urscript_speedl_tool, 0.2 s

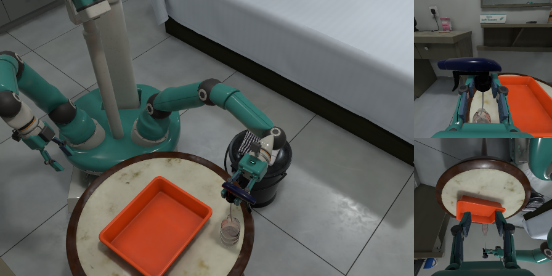R -436 958 734, 45 88 -13, 28 0 96, 50. L 70 936 592, -58 11 -81, -81 5 59, 32. Camera 1682, 0 76 65, 100 0 0

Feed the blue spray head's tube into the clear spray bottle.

speedl(in_tool([0.000, 0.000, 0.000, 0.00, 0.00, 0.00]), a=5) # right
rq_move(123) # right
speedl(in_tool([-0.148, -0.009, 0.020, 0.00, 0.00, 0.00]), a=5) # left
rq_move(255) # left
